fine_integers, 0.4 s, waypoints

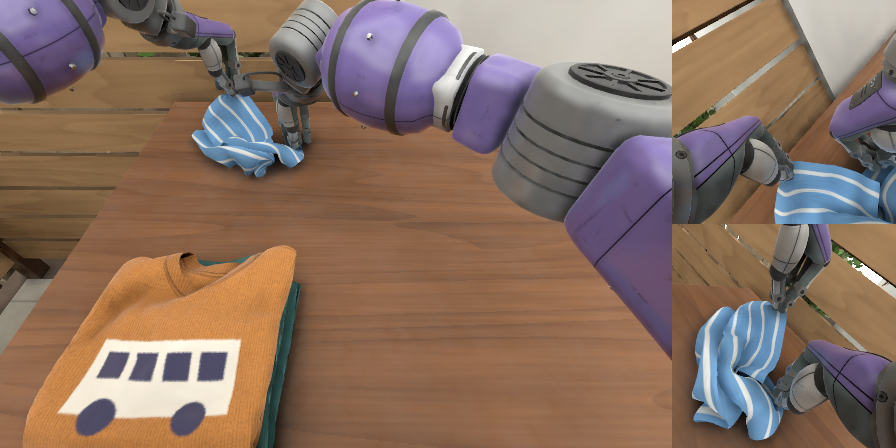R 702 78 16, 0 0 -100, 95 31 0, 0, tips 15 40 124, 22 48 125, 4 49 125, -13 47 122. L 757 183 91, 16 -7 -98, -91 37 -18, 0, tips 16 -43 125, 21 -51 126, 4 -49 127, -13 -47 122. Base. Head 0 49. Camera 209 0 349, 66 0 -75, 0 -100 0
70208,7849,1575,18510,25368,19,0,1466,4018,12431,2238,4798,12488,417,4917,12506,-1265,4744,12191,75692,18290,9071,-16901,25232,-2248,0,1595,-4300,12464,2137,-5140,12594,418,-4875,12661,-1271,-4687,12181,0,0,0,-9,8508

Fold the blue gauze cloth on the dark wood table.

70208,7349,4075,18531,25336,32,58,1630,5473,11885,2051,4005,12151,449,4508,12291,-1262,4796,12183,75492,18491,9871,-17261,24963,-2223,0,1680,-5723,11931,2028,-4286,12274,427,-4293,12384,-1270,-4710,12165,-64,-9,1,-9,8473
